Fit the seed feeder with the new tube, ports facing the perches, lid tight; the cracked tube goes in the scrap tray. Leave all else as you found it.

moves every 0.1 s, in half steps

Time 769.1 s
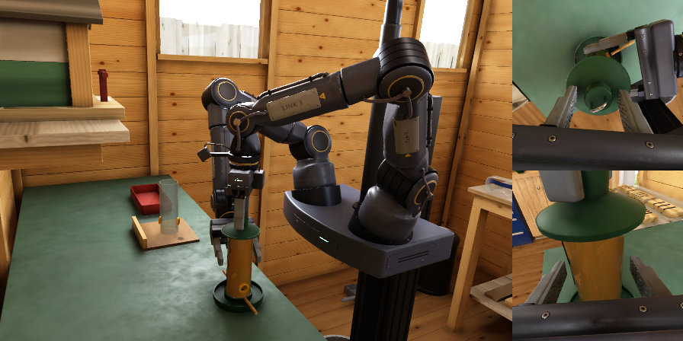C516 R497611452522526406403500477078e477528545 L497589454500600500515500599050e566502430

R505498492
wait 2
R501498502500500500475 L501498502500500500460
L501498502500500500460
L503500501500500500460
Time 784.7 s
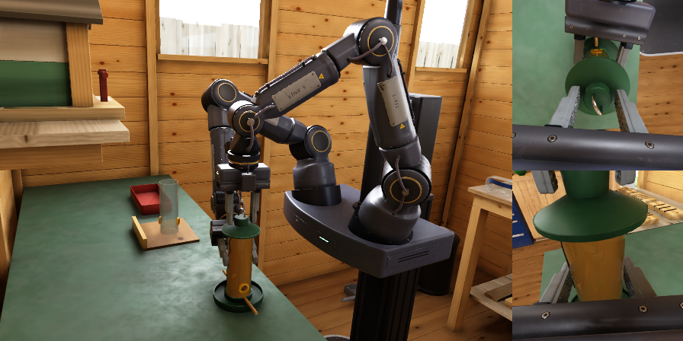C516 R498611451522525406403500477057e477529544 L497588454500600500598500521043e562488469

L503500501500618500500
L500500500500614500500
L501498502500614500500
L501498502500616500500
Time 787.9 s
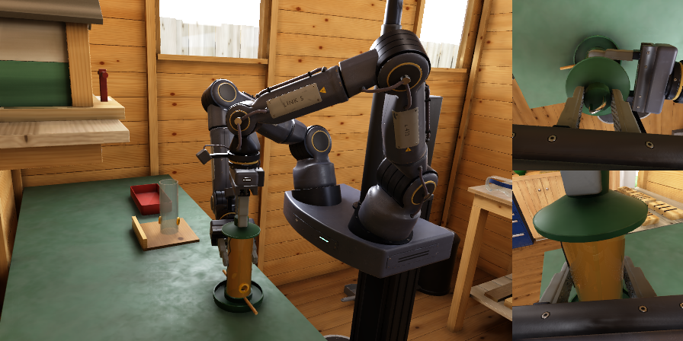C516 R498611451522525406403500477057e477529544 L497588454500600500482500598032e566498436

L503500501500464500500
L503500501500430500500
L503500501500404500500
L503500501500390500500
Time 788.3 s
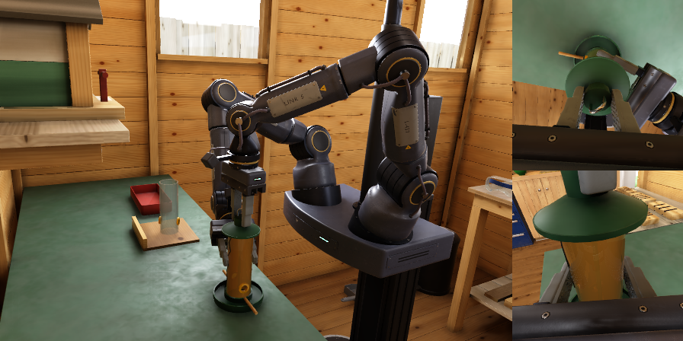C516 R498611451522525406403500477057e477529544 L497588454500600500436500577032e566496438

L503500501500382500500
L503500501500382500500
L503500501500382500500
L503500501500380500500
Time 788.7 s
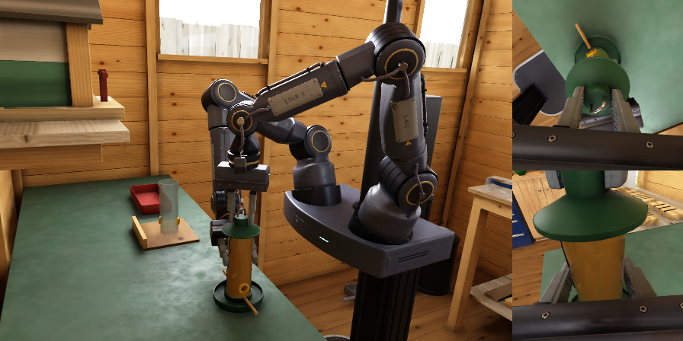C516 R498611451522525406403500477057e477529544 L497588454500600500401500514032e566494443

L503500501500382500500
L503500501500382500500
L503500501500384500500
L503500501500382500500
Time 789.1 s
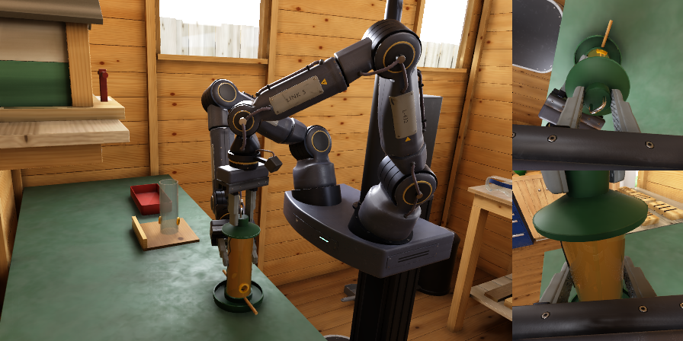C516 R498611451522525406403500477057e477529544 L497588454500600500423500436032e566492448

L501500502500384500500
L501500502500380500500
L501500502500380500500e492492533
L503498501500380500500
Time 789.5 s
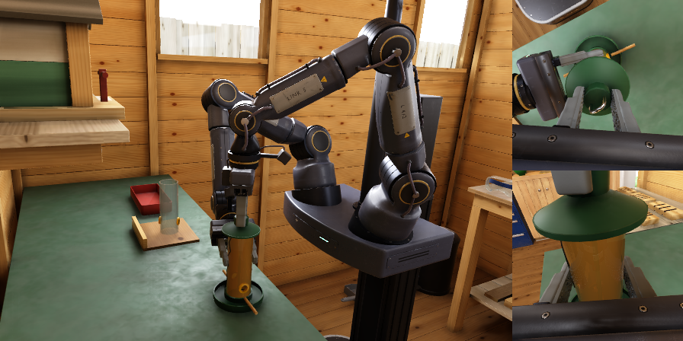C516 R498611451522525406403500477057e477529544 L497588454500600500505500400032e565490454

L503498501500382500500
L503498501500380500500
L503498501500380500500
L502498499500380500500
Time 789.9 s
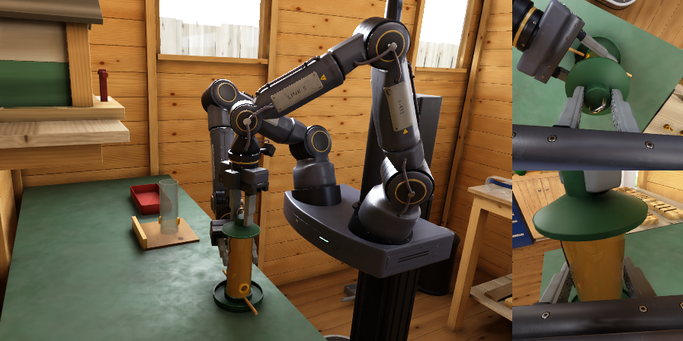C516 R498611451522525406403500477057e477529544 L497588454500600500571500430032e564489460

L502498499500382500500
L502498499500382500500
L502498499500382500500
L502498499500380500500
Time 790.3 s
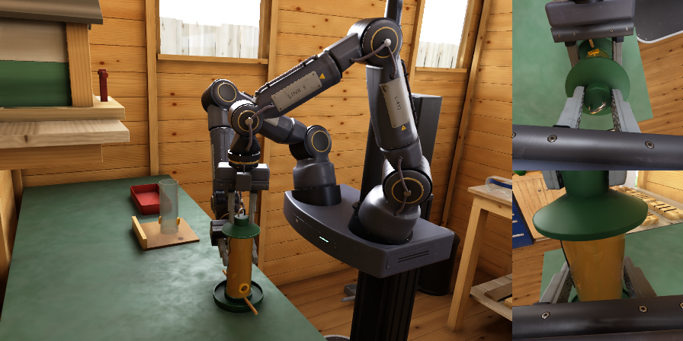C516 R498611451522525406403500477057e477529544 L497588454500600500599500516032e563488466

R501508502 L503498501500382500500
L503498501500382500500e487502548
L503498501500382500500
L503498501500380500500
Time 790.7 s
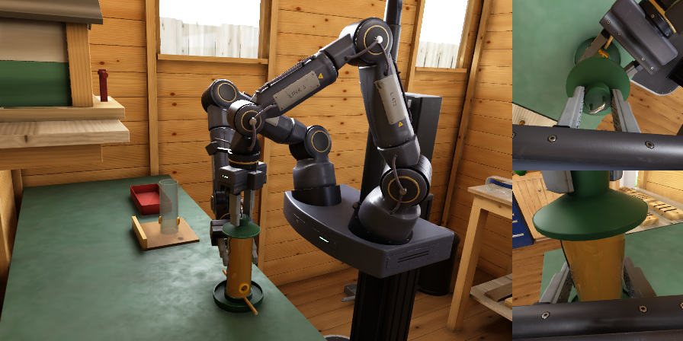C516 R498611451522525406403500477057e477529544 L497588454500600500555500584032e561488475

L503498501499382498500
L503498501499384498500
L503500501500392500500e475516563
L503500501500406500500e469526578
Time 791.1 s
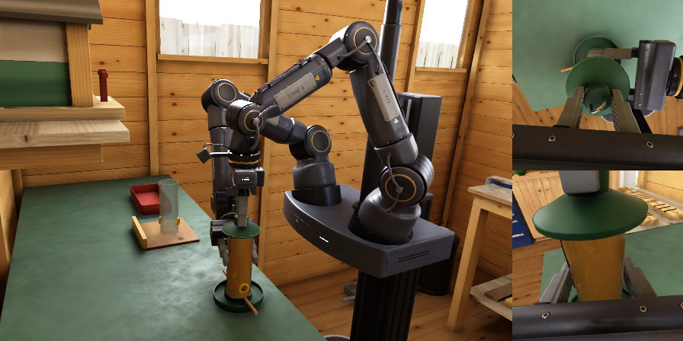C516 R498611451522525406403500477057e477529544 L497588454500600500479500598032e557490486

L503498501500442500500
hold
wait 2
L503498501500502500511
hold
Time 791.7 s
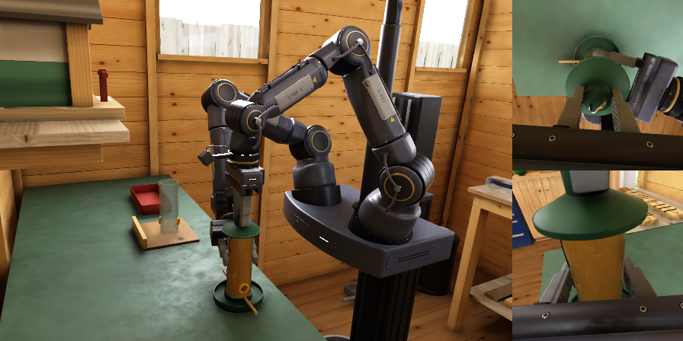C516 R498611451522525406403500477057e477529544 L497588454500600500463500593032e555493493

hold
hold
hold
hold
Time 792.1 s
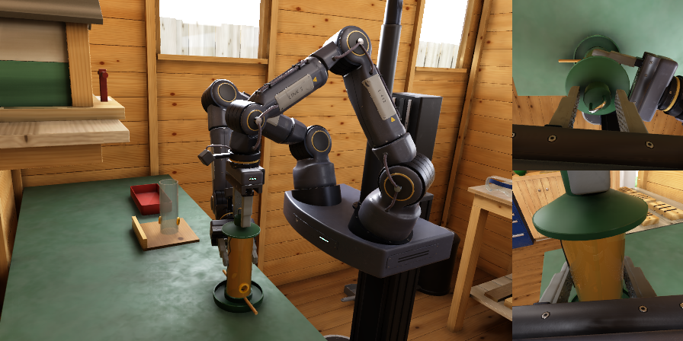C516 R498611451522525406403500477057e477529544 L497588454500600500463500593043e555492493

L502500499500518500500e491508513
L502500499500550500500
L500500500500582500500e506494482
L502498499500602500500
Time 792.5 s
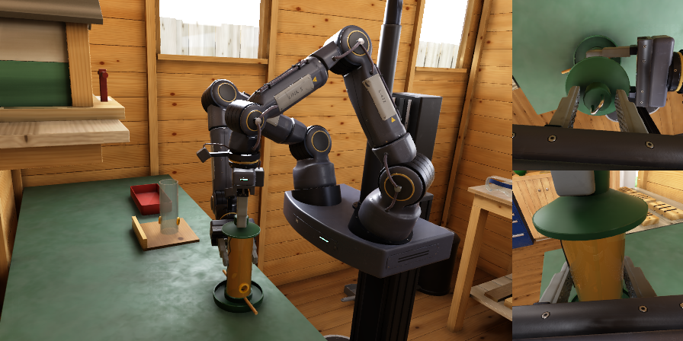C516 R498611451522525406403500477057e477529544 L497588454500600500504500600043e555492492

L503500501500610500500e520482445
L503498501500614500500
L502498499500616500500
L502498499500616500500
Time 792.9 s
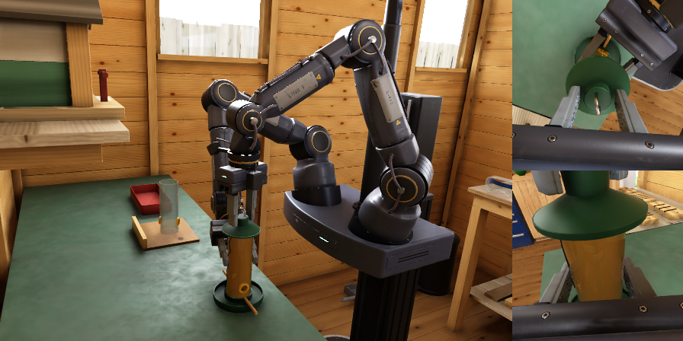C516 R498611451522525406403500477057e477529544 L497588454500600500575500566043e559489481

L501500502501616502500
L501500502501614502500
L503500501500618500500
L503498501500616500500
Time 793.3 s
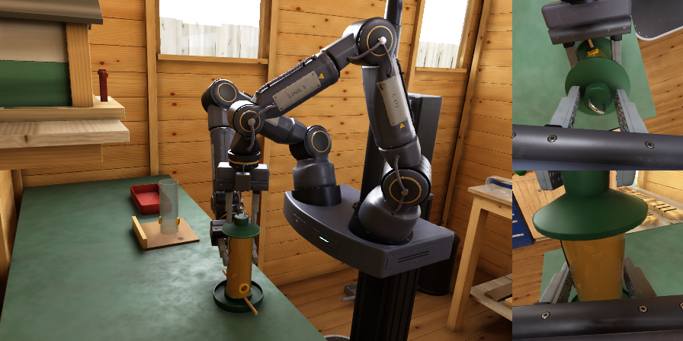C516 R498611451522525406403500477057e477529544 L497588454500600500600500500043e561488472

L503498501500614500500
L503500501500614500500
L501500502500618500500
L500500500500616500500
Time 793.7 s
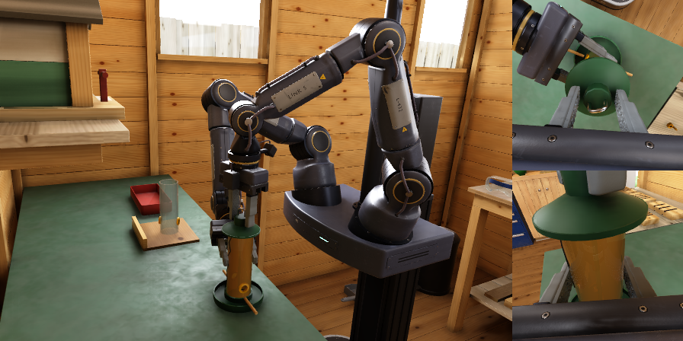C516 R498611451522525406403500477057e477529544 L497588454500600500560500420043e563488464

L502498499500616500500
L503498501500614500500
L503500501500614500500
L501500502500616500500
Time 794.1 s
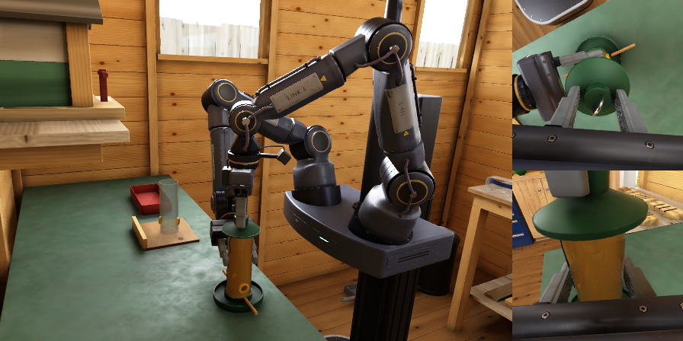C516 R498611451522525406403500477057e477529544 L497588454500600500483500401043e564489457

L501500502500618500500
L502498499500616500500
L502498499500616500500e502506480
L500498500500616500500
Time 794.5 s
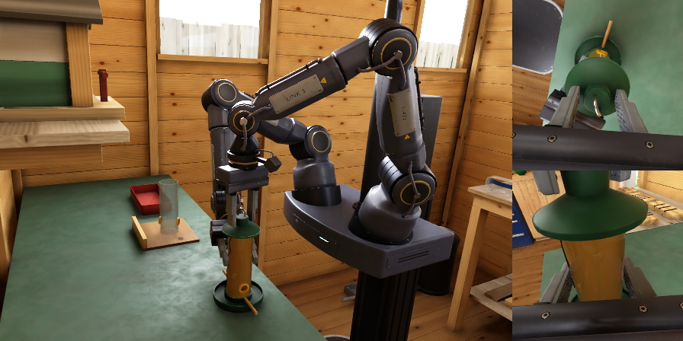C516 R498611451522525406403500477057e477529544 L497588454501600500417500445043e565491452

L501500502500616500500
L503500501500616500500
L503500501500616500500
L501498502501616502500
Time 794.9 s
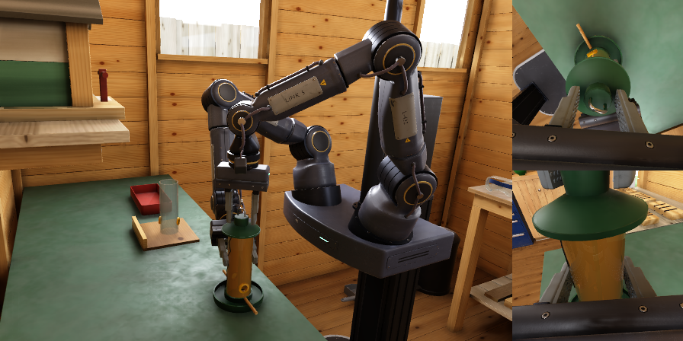C516 R498611451522525406403500477057e477529544 L497588454501600500403501523043e565492447

L501500502500618500500
L503500501500618500500
L503500501500610500500
L502500499500600500500
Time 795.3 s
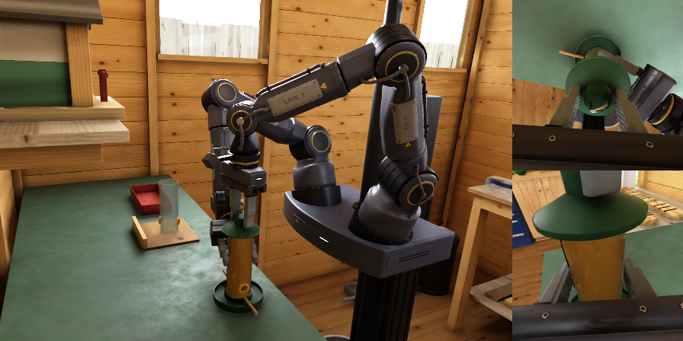C516 R498611451522525406403500477057e477529544 L497588454500600500448500586043e566495442

L500500500500572500500
L501500502500538500500
hold
hold
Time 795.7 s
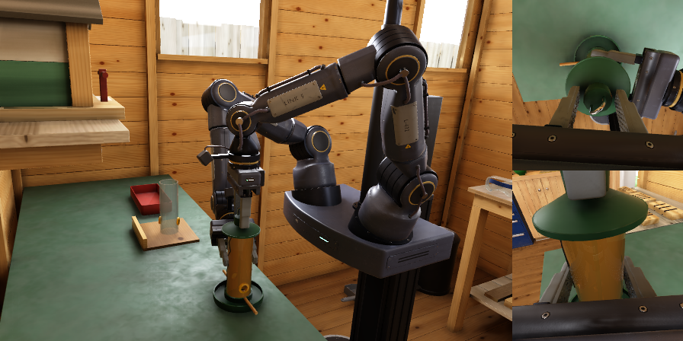C516 R498611451522525406403500477057e477529544 L497589454500600499472501596043e566496440

L503498501500500500460
L503498501500500500460
L501498502500500500460
hold
L500500500500500500467
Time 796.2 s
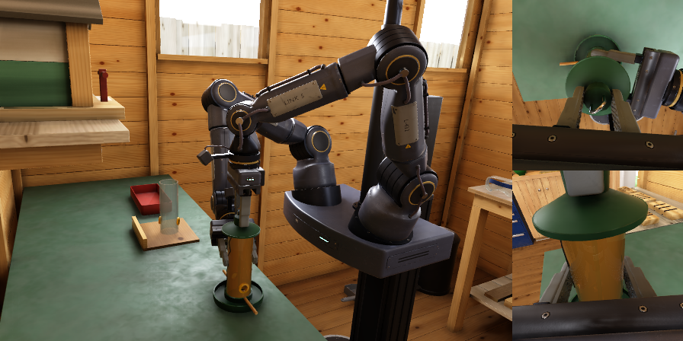C516 R498611451522525406403500477057e477529544 L497588454500600500472501596032e566496440

hold
L500500500500480500500
L500500500501448502500
L500498500501416502500
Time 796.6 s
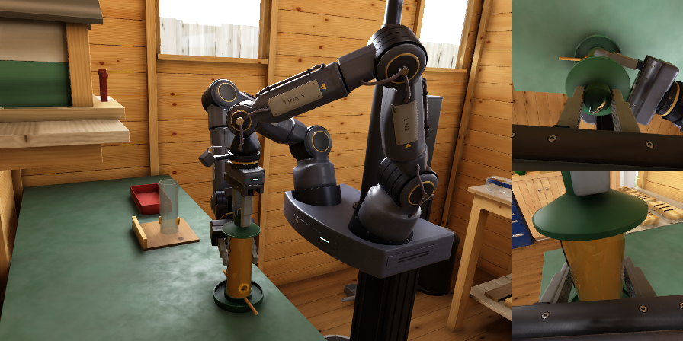C516 R498611451522525406403500477057e477529544 L497588454500600500450500587032e566495440

L500498500500398500500
L500498500500388500500
L502498499500384500500
L502498499500382500500
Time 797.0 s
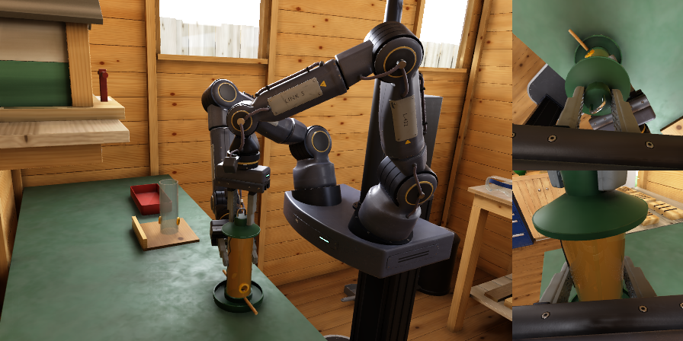C516 R498611451522525406403500477057e477529544 L497588454501600500407501536032e565493445

L502498499500382500500e497486530
L502498499500382500500
L502498499498382501500
L502498499498384501500
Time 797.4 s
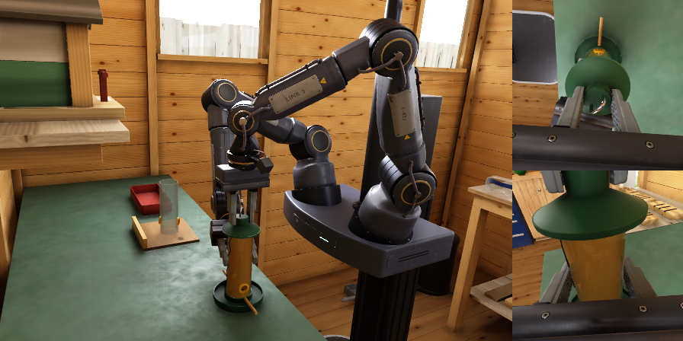C516 R498611451522525406403500477057e477529544 L497588454500600500410501456032e565491450

L502496499500382500500
L503496501500384500500
L503496501500382500500
L503496501500386500500
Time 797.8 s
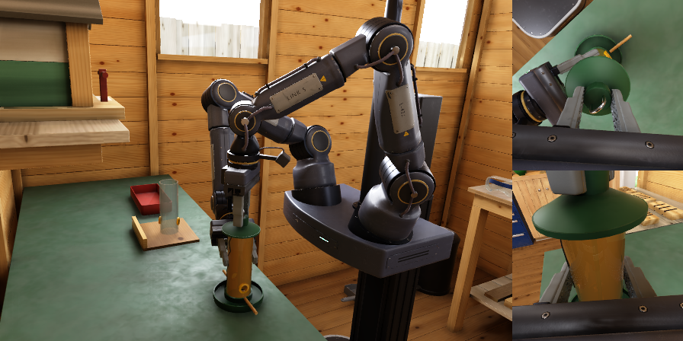C516 R498611451522525406403500477057e477529544 L497588454500600501481501402032e564489456

L503496501500384500500
L503496501500384500500
L503496501500384500500
L503496501500382500500e492496540
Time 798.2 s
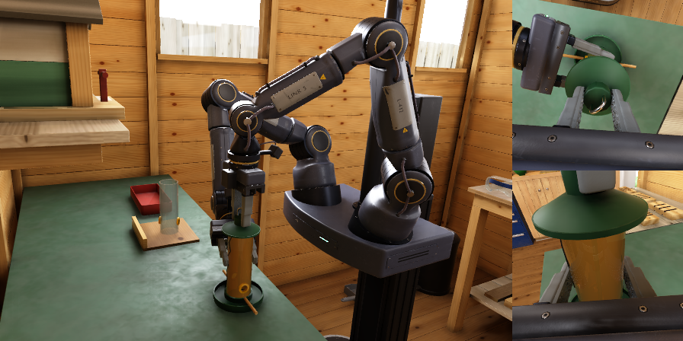C516 R498611451522525406403500477057e477529544 L497588454500600500559501419032e564488461

L503496501500384500500
L503494501500382500500
L503494501500384500500
L504494502500386500500
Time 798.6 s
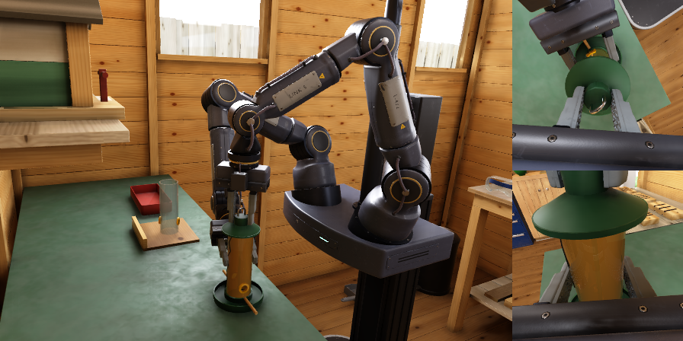C516 R498611451522525406403500477057e477529544 L497588454500600500599500488032e562488469

L503494501500384500500
L501494502500382500500
L501494502500384500500
L501494502500384500500
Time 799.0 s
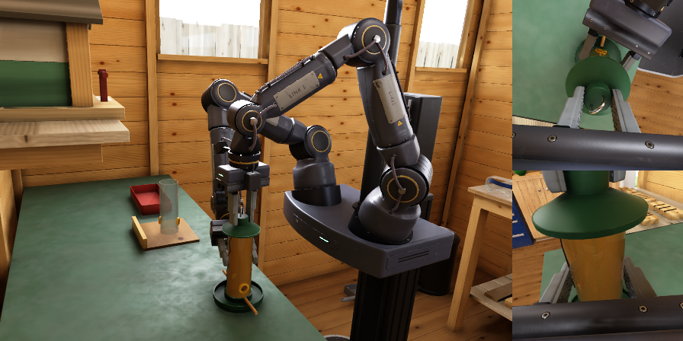C516 R498611451522525406403500477057e477529544 L497588454500600500575500566032e560488478

L501494502500386500500
L501494502500384500500
L501494502500384500500
L501492502500384500500
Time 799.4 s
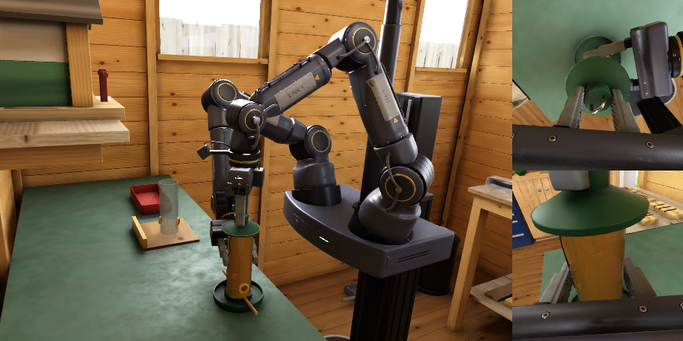C516 R498611451522525406403500477057e477529544 L497588454500600500514500599032e557490488

L503496501500388500500e469530571
L502496499500414500500e465538576
L502492499500450500500e476532555
L502492499500482500500e490516525
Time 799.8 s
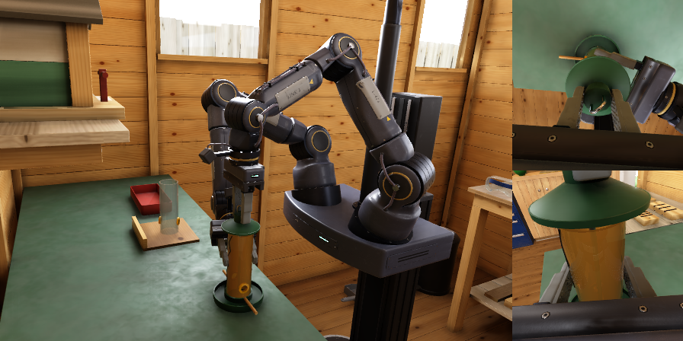C516 R498611451522525406403500477057e477529544 L497586454500600500453500588032e552496501

hold
hold
hold
L503494501
R501506502 L503488501e497506511
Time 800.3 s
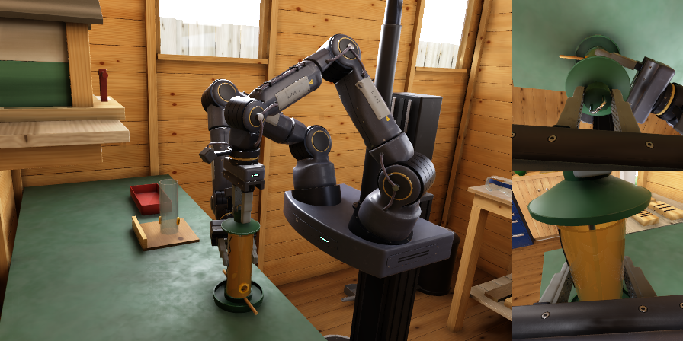C516 R498611451522525406403500477057e477529544 L497586454500600500453500588032e552497502

R501504502 L502478499e494510520
R501502502 L502472496e493514523
R501500502 L502466485500502500500e491510513
R501498502 L504464469500504500500e490504492
